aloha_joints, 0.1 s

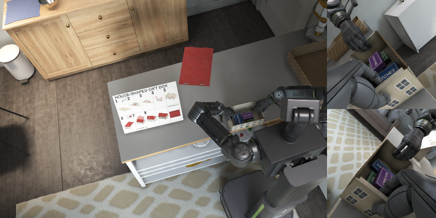R joints 55 52 -91 95 95 -36 -51, 437 -154 804, 0 0 -100, 17 99 0, 5, tips 13 30 104, 18 47 106, 4 48 105, -11 50 102, -23 49 92. L joints 88 21 -140 85 -15 18 85, 459 55 806, 0 0 -100, 4 100 0, 5, tips 13 -31 104, 17 -48 105, 3 -49 105, -10 -51 102, -23 -50 92. Torso joints 774. Base. Camera -323 552 2518, 51 -6 -86, -30 -95 -12
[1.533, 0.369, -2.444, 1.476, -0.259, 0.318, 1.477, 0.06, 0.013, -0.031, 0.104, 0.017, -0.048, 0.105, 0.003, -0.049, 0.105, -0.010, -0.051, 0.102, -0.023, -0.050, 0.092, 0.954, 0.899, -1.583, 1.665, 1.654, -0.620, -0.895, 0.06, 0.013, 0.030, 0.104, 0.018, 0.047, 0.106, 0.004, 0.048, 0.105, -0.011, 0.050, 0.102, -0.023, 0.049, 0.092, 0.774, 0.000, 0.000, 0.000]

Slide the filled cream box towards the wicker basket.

[1.531, 0.367, -2.443, 1.474, -0.257, 0.315, 1.480, 0.00, 0.015, -0.047, 0.098, 0.017, -0.039, 0.102, 0.003, -0.043, 0.103, -0.010, -0.050, 0.101, -0.023, -0.047, 0.092, 0.953, 0.905, -1.579, 1.663, 1.663, -0.623, -0.903, 0.00, 0.015, 0.048, 0.097, 0.017, 0.035, 0.101, 0.004, 0.043, 0.103, -0.010, 0.048, 0.101, -0.023, 0.048, 0.091, 0.774, 0.000, 0.000, 0.000]
